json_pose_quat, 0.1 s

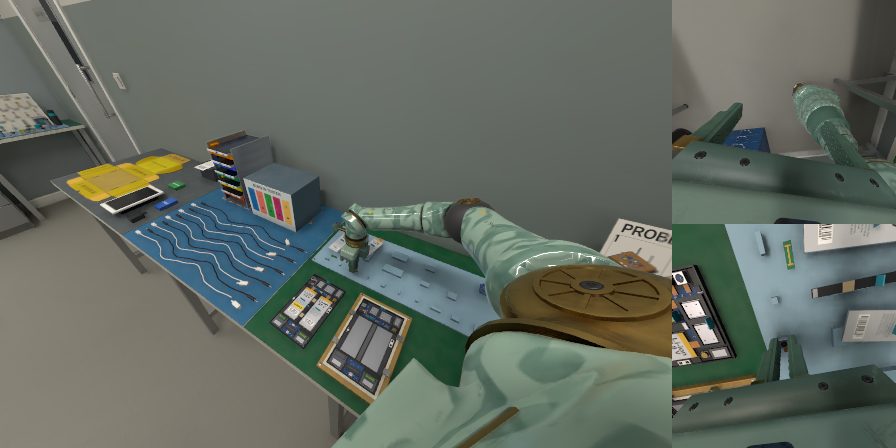R 464 -421 928, 0 0 -100, 36 -93 0, 12. L 299 398 1161, 0 0 -100, 0 -100 0, 110. Base. Camera 95 -53 1529, 62 -48 -62, -62 -79 0
{"right": {"position": [0.464, -0.421, 0.928], "rotation": [0.000, -0.983, -0.181, 0.001], "gripper": 0.012}, "left": {"position": [0.299, 0.398, 1.161], "rotation": [0.002, 1.000, 0.000, -0.002], "gripper": 0.110}, "base": [0.000, 0.000, 0.000]}

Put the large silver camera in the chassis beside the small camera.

{"right": {"gripper": 0.009}}
